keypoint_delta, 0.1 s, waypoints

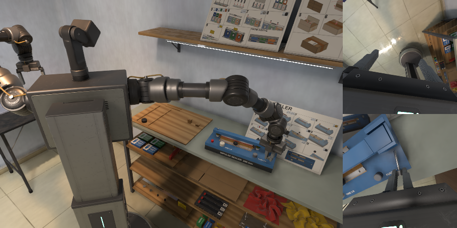R 498 775 843, 7 100 7, 69 1 -73, 15. L -827 506 1222, 0 100 0, 98 0 19, 110. Base. Camera 864, 0 52 86, 100 1 0

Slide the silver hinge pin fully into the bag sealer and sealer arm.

R500497496506501499500500510 L499500500 B500500500
